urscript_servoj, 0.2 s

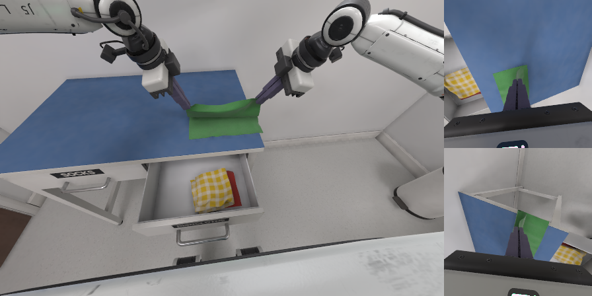R joints 87 53 -75 101 86 -73 -46, 568 -190 855, 40 32 -86, -90 0 -43, 2. L joints 117 26 -112 89 -72 60 147, 562 57 860, 29 -25 -92, 96 0 30, 1. Torso joints 188. Base. Head -7 52. Camera 145 -9 1151, 62 -7 -78, -12 -99 0
servoj([1.5222, 0.9186, -1.3026, 1.7550, 1.4983, -1.2670, -0.8113]) # right
rq_move(251) # right
servoj([2.0402, 0.4530, -1.9596, 1.5560, -1.2621, 1.0476, 2.5628]) # left
rq_move(252) # left
set_torso([0.188])
set_base([0.000, 0.000, 0.0000])
set_head([-0.1207, 0.9015])

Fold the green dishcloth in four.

servoj([1.4899, 0.9591, -1.3047, 1.8259, 1.4705, -1.2257, -0.7901]) # right
rq_move(248) # right
servoj([2.0447, 0.4859, -1.9825, 1.6466, -1.3131, 0.9940, 2.6265]) # left
rq_move(248) # left
set_base([0.000, 0.000, -0.0002])
